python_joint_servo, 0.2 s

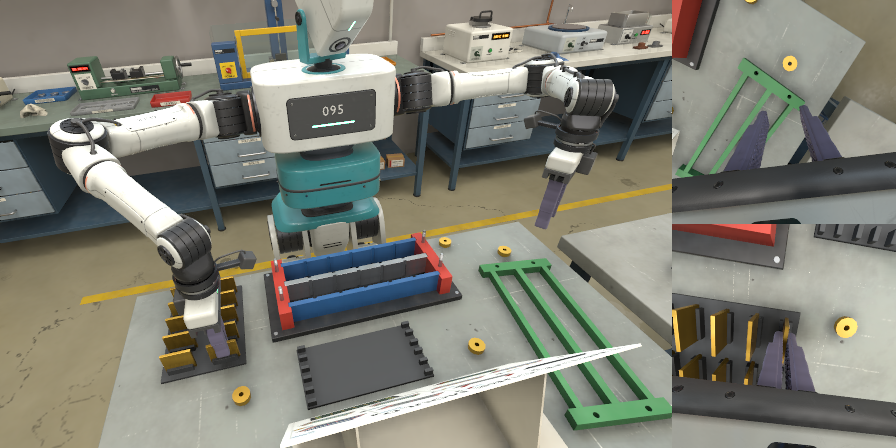R joints 104 55 -117 99 -84 74 -49, 468 -311 862, -1 0 -100, 100 1 -1, 5. L joints 110 76 -100 105 97 -98 65, 408 410 981, -1 0 -100, -59 81 0, 46. Torso joints 343. Base. Camera 951 -176 1464, -79 17 -59, 24 97 -4
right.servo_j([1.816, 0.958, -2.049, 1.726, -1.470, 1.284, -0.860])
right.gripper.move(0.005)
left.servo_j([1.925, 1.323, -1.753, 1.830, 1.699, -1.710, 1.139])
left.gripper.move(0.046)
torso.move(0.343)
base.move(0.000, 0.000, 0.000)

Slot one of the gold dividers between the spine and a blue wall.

right.servo_j([1.864, 0.956, -2.076, 1.732, -1.442, 1.293, -0.863])
right.gripper.move(0.000)
left.servo_j([1.927, 1.323, -1.752, 1.830, 1.700, -1.713, 1.139])
torso.move(0.342)
